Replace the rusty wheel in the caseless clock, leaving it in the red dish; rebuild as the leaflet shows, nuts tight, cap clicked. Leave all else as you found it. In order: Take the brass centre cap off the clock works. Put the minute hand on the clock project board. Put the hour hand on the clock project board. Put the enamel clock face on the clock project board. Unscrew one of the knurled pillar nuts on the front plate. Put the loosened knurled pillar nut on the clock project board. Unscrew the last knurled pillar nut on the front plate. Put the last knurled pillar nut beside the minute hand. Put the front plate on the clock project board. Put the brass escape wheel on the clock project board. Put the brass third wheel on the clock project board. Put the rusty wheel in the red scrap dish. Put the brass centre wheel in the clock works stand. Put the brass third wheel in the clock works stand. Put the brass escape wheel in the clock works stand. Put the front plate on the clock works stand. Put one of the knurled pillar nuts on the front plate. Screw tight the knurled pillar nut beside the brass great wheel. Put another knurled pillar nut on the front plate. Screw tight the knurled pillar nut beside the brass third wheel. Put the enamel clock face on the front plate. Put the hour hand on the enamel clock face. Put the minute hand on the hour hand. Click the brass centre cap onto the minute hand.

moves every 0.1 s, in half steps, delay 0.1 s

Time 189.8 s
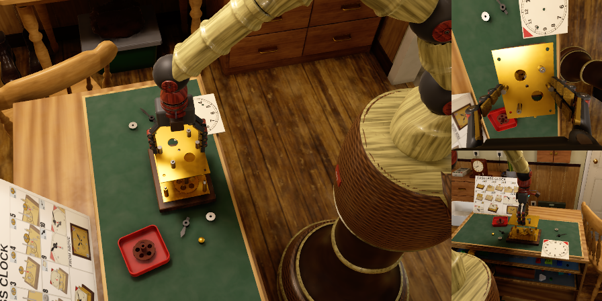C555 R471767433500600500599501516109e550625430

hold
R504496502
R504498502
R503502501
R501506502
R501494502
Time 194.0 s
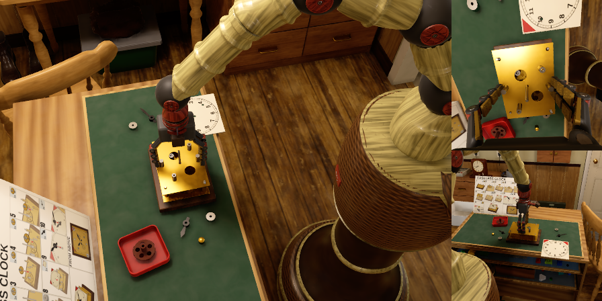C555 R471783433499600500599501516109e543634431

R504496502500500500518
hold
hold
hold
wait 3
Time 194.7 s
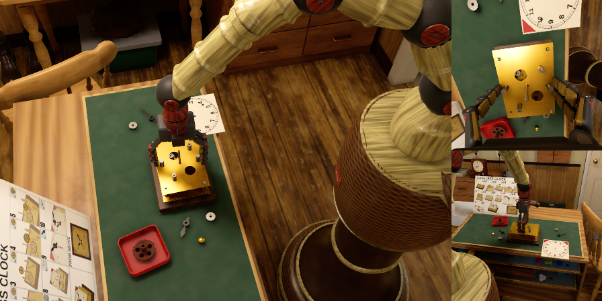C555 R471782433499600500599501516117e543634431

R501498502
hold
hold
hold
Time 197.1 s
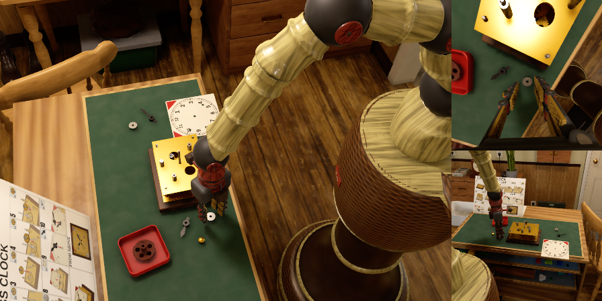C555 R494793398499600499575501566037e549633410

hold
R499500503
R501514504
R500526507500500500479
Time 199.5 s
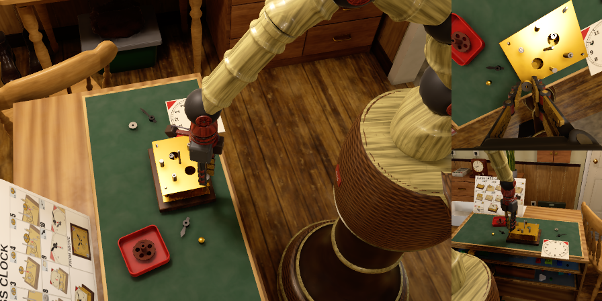C555 R489776417499600500519500598023e555623422

hold
hold
hold
R500498500
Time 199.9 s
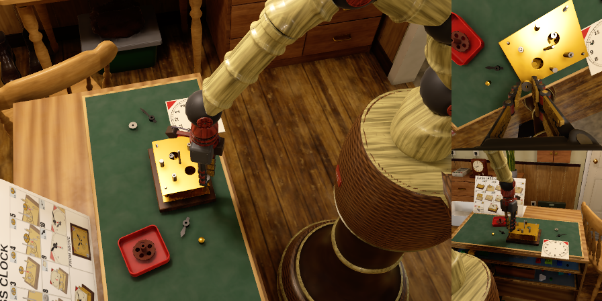C555 R489777417499600500520500598023e555623422

R500498500
R501500502
R502502503
R502504503
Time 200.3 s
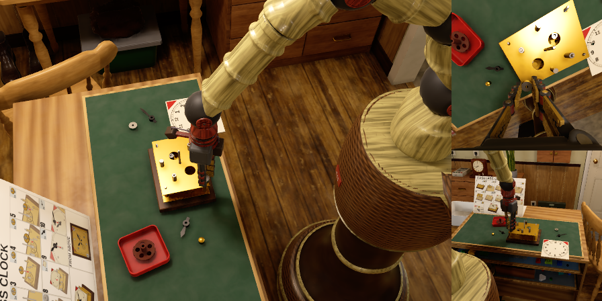C555 R489777417499600500520500598023e554624422

R501504502
R503504501
R503506501
R504506502
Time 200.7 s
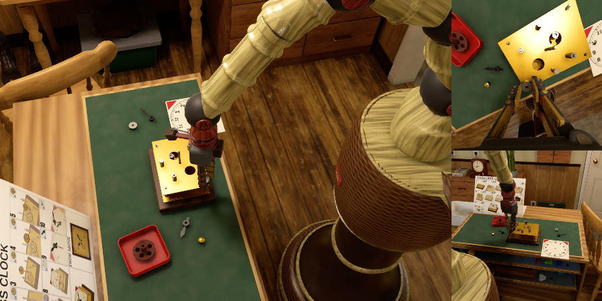C555 R489779417499600500520500598023e553625422

R502504503
R502496503
hold
hold
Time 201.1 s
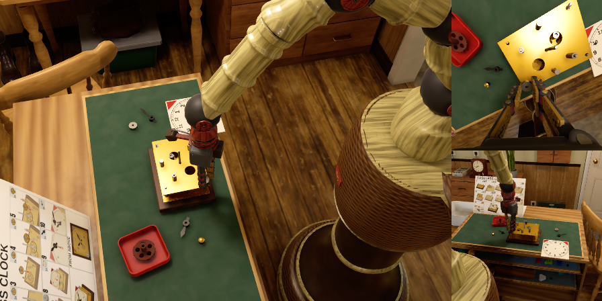C555 R489780417499600500520500598023e553625422

hold
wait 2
R504498502500548500500
R501498502500598500500
R501498502500620500500
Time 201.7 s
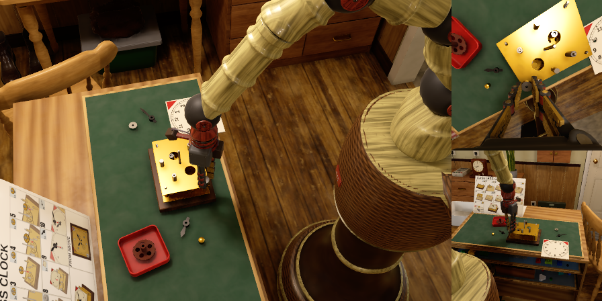C555 R489780417499600500532500595023e553625422

R503498501500620500500
R503498501498620501500
R503498501498622501500
R503498501500622500500
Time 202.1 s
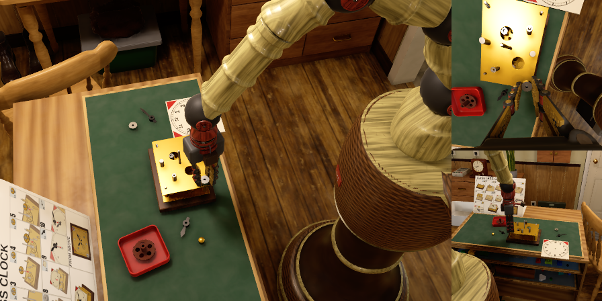C555 R489780417499600500593501536023e553625422

R503498501500620500500
R503498501498620501500
R503498501498622501500
R503498501500622500500
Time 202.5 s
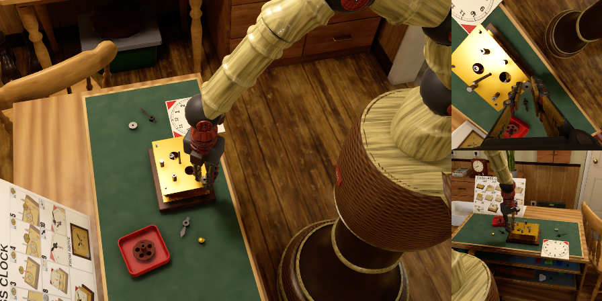C555 R489780417499600500587501450023e553625422

R503498501500620500500
R503498501498620501500
R502498499498622501500
R500498500498622501500
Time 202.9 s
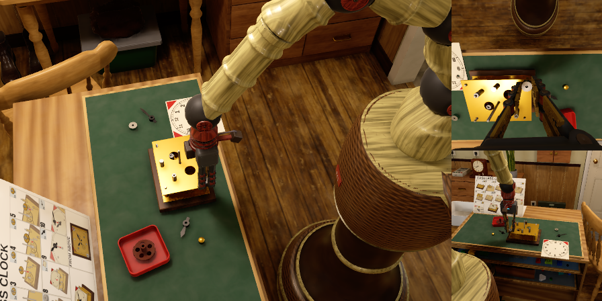C555 R489780417499600500516500401023e553625422

R500500500498620501500
R500500500500620500500
R500500500500622500500
R500500500498622501500
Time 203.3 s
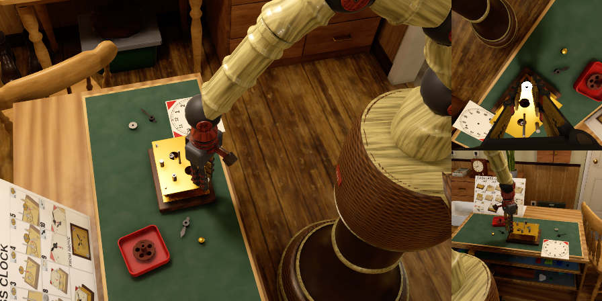C555 R489780416500600500433500425023e553626422

R501500502498620501500
R501500502500620500500
R501500502500622500500
R501500502498622501500
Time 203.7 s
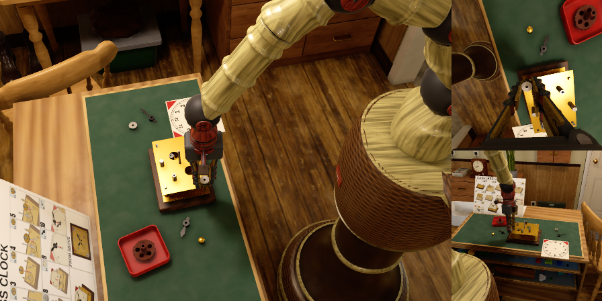C555 R489780416500600500400500505023e553626422

R501500502498620501510
R501500502500620500509
R501500502500606500500
R504500502500524500500
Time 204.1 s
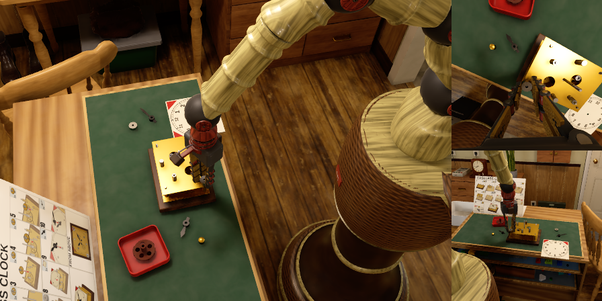C555 R489780416500600500441500580024e553626422

R504496502500432500500
R504494502500386500500
R504494502498378501500
R504496502498378501500
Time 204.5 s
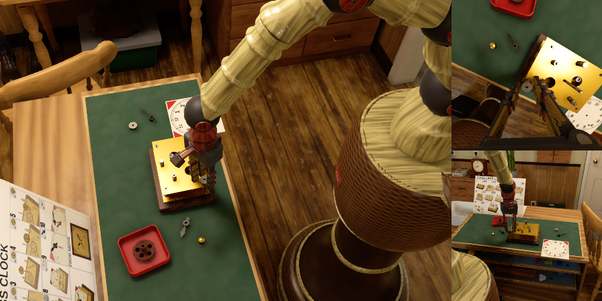C555 R489780416500600500423500563032e553626422

R502498503500380500500
R502498503500380500500
R501496502500378500500
R502496503498378501500
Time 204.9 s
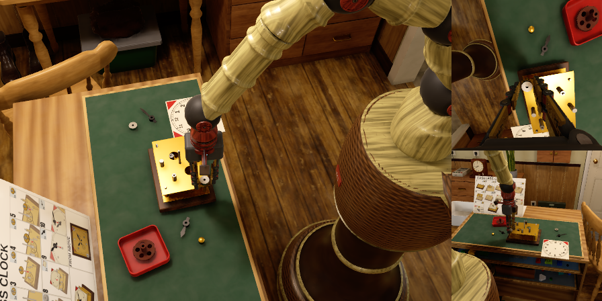C555 R489780417500600500402500480032e553626422

R502496503498378501500
R502496503500380500500
R501496502501380502500
R501496502501378502500
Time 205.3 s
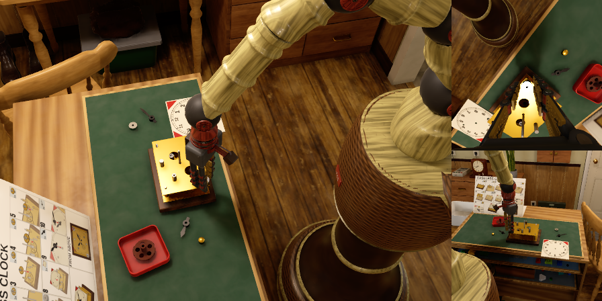C555 R489780417500600499454499411032e553626422

R501496502500378500500
R501496502500380500500
R501498502500380500500
R501496502500378500500
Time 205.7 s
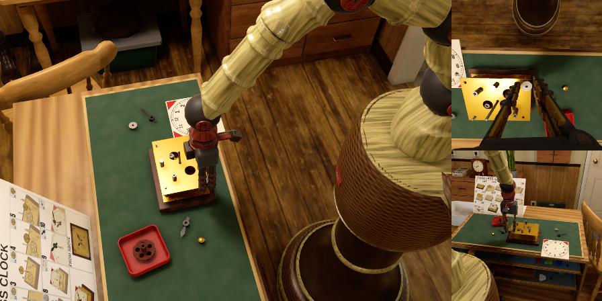C555 R489780417499600500540500409032e553626422

R501496502500378500500
R501496502498378501500
R503498501498380501500
R502496503501380502500
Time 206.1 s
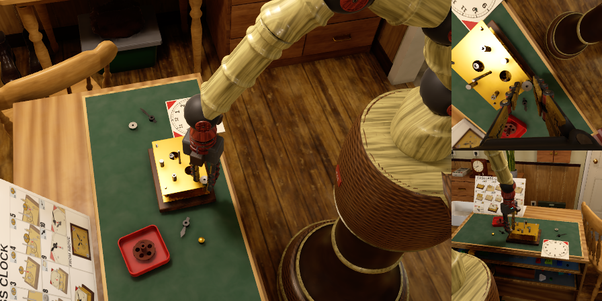C555 R489780416500600499597500474032e553626422

R502496503501378502500
R503496501500378500500
R503496501500380500484
R501496502500380500500
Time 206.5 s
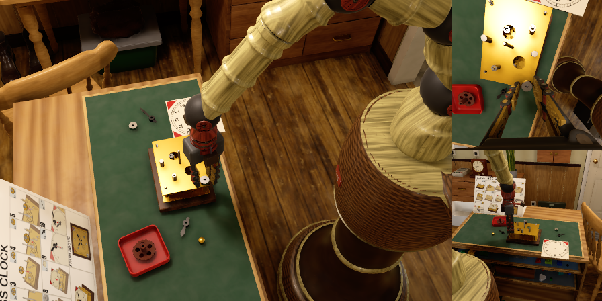C555 R489780417500600500581500559032e553626422

R501496502498394501500
R503496501498476501500
R504496502500568500500
R502498503500612500500
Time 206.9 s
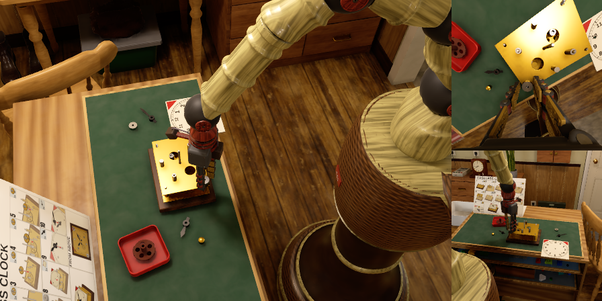C555 R489780416499600499533501594031e553626422

R501498502500620500500
R501498502500622500500
R501498502500622500500
R501498502500622500490
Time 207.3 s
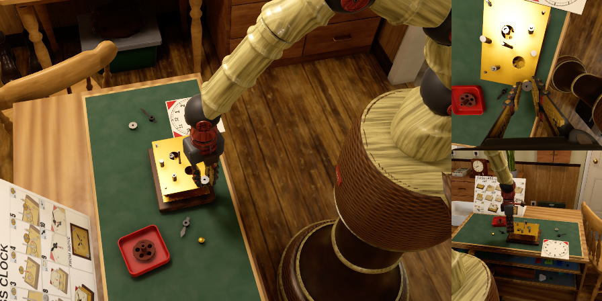C555 R489780416499600500593501537023e553626422

R501498502500622500500
R501498502500622500500
R501498502500622500500
R501498502498622501500
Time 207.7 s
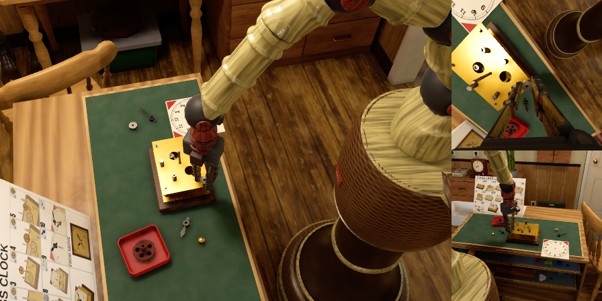C555 R489780417499600500587501451023e553626422

R501498502498620501500
R501498502498620501500
R503498501498622501500
R503498501498622501500
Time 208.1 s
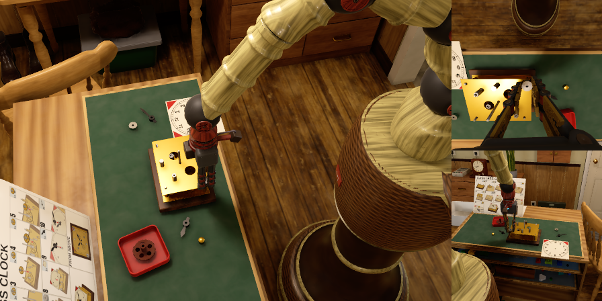C555 R489780417499600500517500401023e553626422

R503498501498622501500
R503498501498622501500
R501498502498622501500
R500498500498622501500
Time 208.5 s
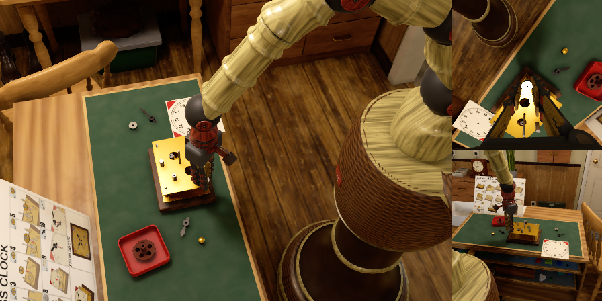C555 R489780417499600500434500425023e553626422

R500498500500622500500
R500498500500620500500
R500498500498620501500
R500498500498622501500
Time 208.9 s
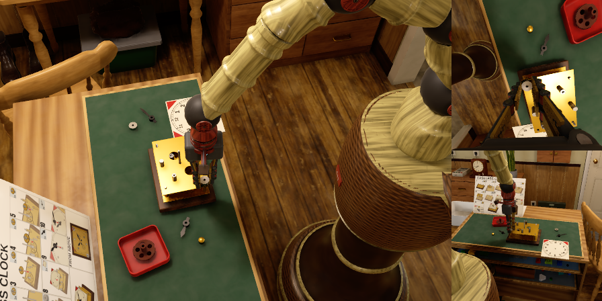C555 R489780417500600500400500504023e553626422

R500498500500622500510
R500498500500622500509
R500498500500614500500
R501498502499572503500
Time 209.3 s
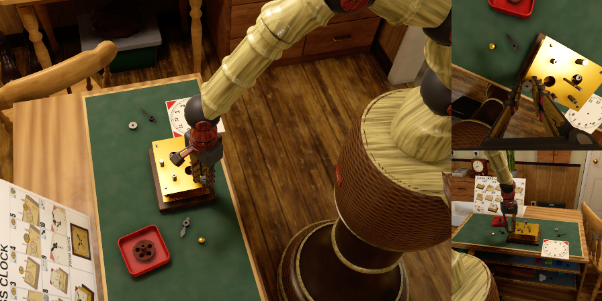C555 R489780417500600500441500581023e553626422

R501498502499526503500
R504496502500504500500
hold
hold
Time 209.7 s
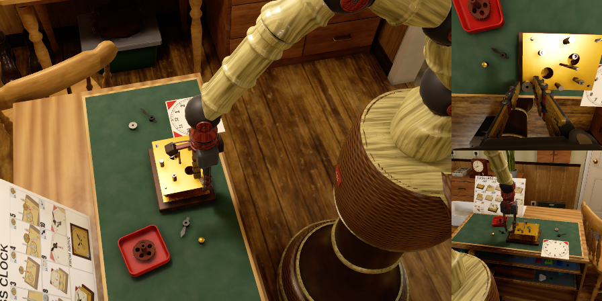C555 R489780416499600500469500595032e553626422

hold
R502498503500450500500
R502498503500400500500
R501498502500380500500
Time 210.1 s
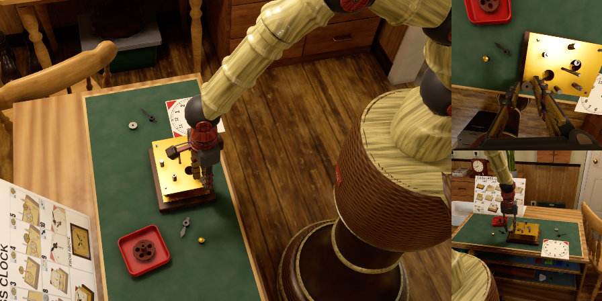C555 R489780417500600500447500585032e553626422

R503496501498380501500
R504496502498378501500
R502496503500378500500
R502496503500380500500
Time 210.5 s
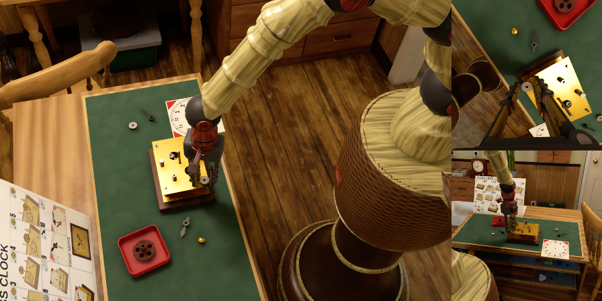C555 R489780416499600499401499513032e553626422

R501496502500380500500
R502498503500378500500
R502498503500378500500
R502496503500380500500
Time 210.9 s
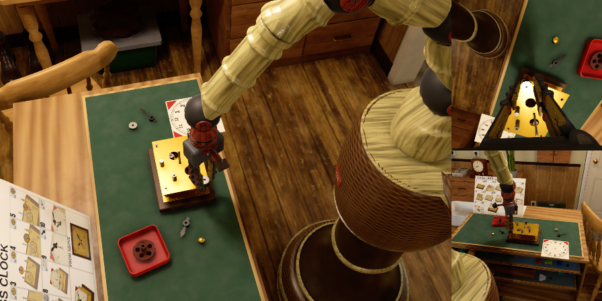C555 R489780417500600500428500431032e553626422

R501496502500380500500
R501496502498378501500
R501498502498378501500
R502496503500378500500
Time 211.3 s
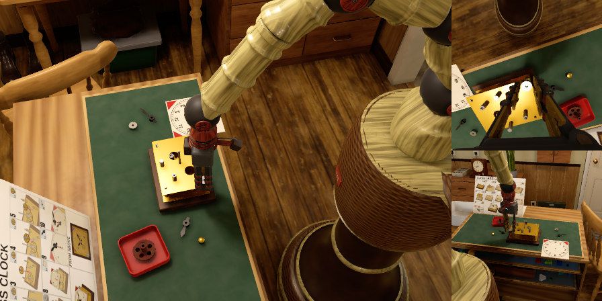C555 R489780417499600499508499400032e553626422

R504496502501378502500
R501496502501380502500
R503498501500380500500
R501498502500378500500
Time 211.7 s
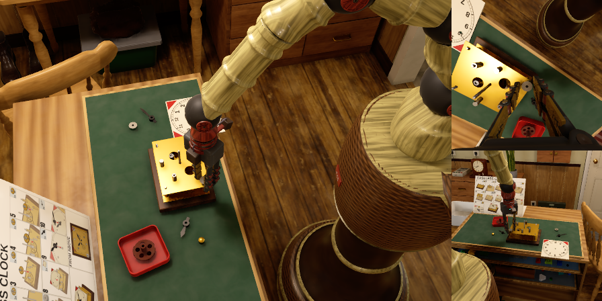C555 R489780417499600500583501444032e553626422

R501498502500378500500
R501496502500380500500
R503496501498380501500
R503496501498378501500
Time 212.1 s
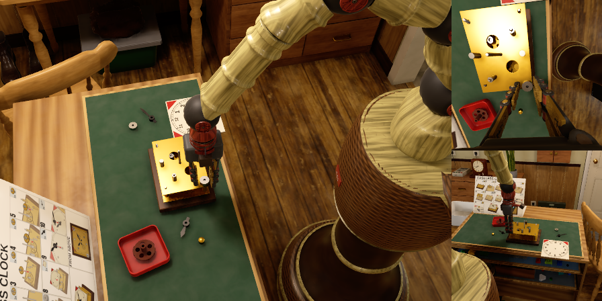C555 R488780417500600500596500529032e553626422

R504496502500378500484
R502496503501378502500
R501498502500396500500
R503498501500478500500
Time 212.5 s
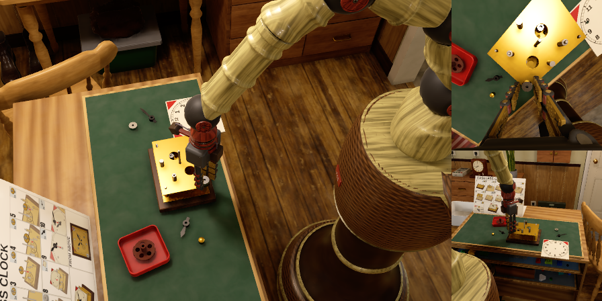C555 R489780417499600500538500592032e553626422

R503496501500568500500
R504496502498612501500
R501496502498622501500
R501496502500622500500
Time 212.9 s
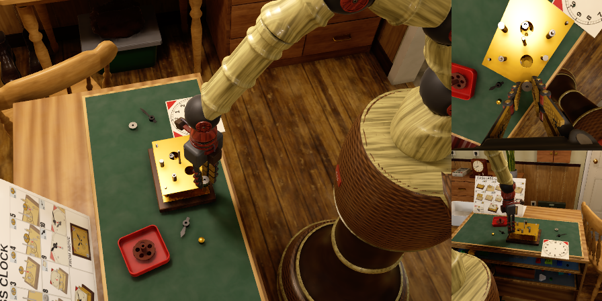C555 R489780417499600499575501566024e553626422

R501496502500622500500
R501496502500622500490
R501496502500620500500
R501496502500620500500
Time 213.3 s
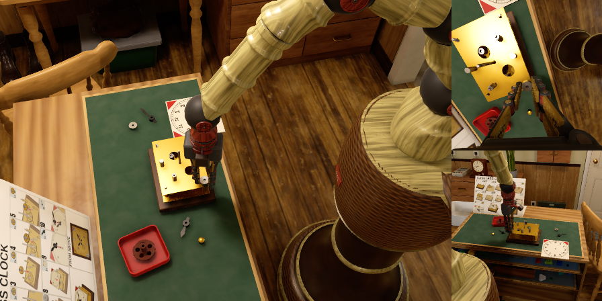C555 R489780417499600500598501482023e553626422

R501496502498622501500
R501496502498622501500
R501496502498622501500
R501496502498622501500
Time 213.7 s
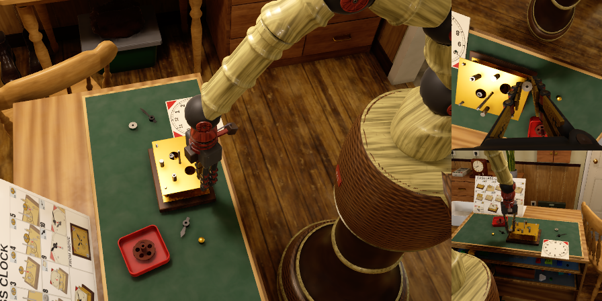C555 R489780417499600500548500412023e553626422

R501496502498622501500
R501496502498620501500
R501496502498620501500
R501496502500622500500
